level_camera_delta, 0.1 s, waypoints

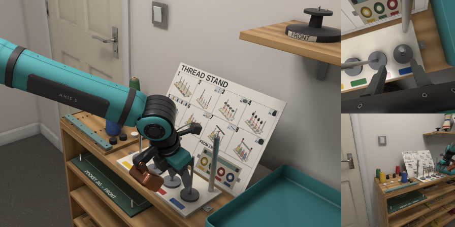R 48 569 733, 29 93 23, 64 -1 -77, 50. Camera 648, 2 46 89, 100 -4 0

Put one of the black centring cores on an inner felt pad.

R472474518502501500492
